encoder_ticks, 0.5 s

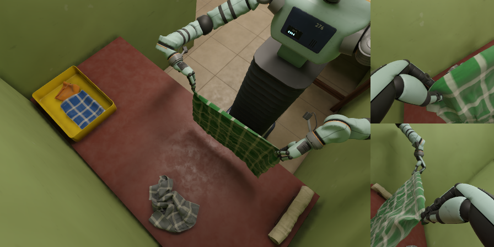R joints 37 40 -6 77 136 -94 -35, 519 -216 391, 13 56 -82, 18 80 57, 0, tips 12 37 105, 19 38 104, 5 45 108. L joints 62 75 -63 112 69 -50 84, 525 216 394, 15 -34 -93, -99 2 -17, 0, tips 13 -34 105, 19 -41 105, 3 -38 105. Torso joints 412. Base. Camera 934 103 1178, -31 -26 -91, -67 74 1
2473,2506,1982,2924,3598,973,1651,0,12,37,105,19,38,104,5,45,108,2757,2902,1332,3325,2829,1477,2999,0,13,-34,105,19,-41,105,3,-38,105,412,0,0,2048

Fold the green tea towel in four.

2505,2539,1985,2958,3617,975,1709,0,14,58,97,16,29,100,4,33,102,2815,2934,1340,3340,2908,1445,2986,0,15,-54,96,16,-28,99,4,-33,102,378,0,0,2048
